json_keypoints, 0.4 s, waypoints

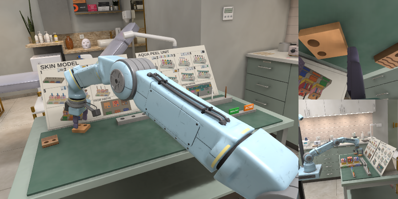R 736 304 48, 12 19 -97, -86 52 0, 65. Camera -77 265 409, 89 -30 -34, -34 -94 -7
{"arm": {"points": [721.7, 281.2, 164.6, 772.3, 281.9, 47.7, 699.4, 326.1, 47.5]}}

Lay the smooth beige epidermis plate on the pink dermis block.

{"arm": {"points": [724.5, 278.5, 141.4, 775.5, 280.2, 24.7, 702.7, 324.5, 24.7]}}
